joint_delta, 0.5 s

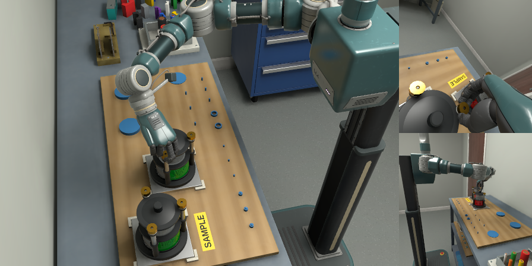R joints 83 24 -87 74 118 -73 -70, 544 34 177, 0 0 -100, -41 91 0, 15, tips 12 32 124, 24 61 125, 6 63 125, -10 41 58, -21 41 53. Torso joints 787. Base. Camera 626 814 1088, -15 -67 -73, -97 22 0

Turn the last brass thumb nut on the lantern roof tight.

R501533492560465580620485t509532486i497486494m499485493r499502498l500501498 B500500500
